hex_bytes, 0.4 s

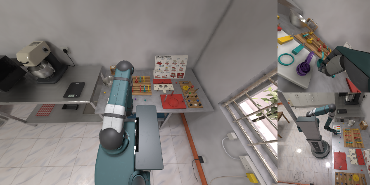R -82 843 491, 6 95 30, 10 -30 95, 0, tips 16 41 123, 17 52 125, 7 44 71. Base. Head -90 53. Camera 922, 0 80 60, 100 0 0

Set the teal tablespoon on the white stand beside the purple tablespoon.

7ED75B7BE7FB7EF803FEA800800800800800800800800800800800800800800
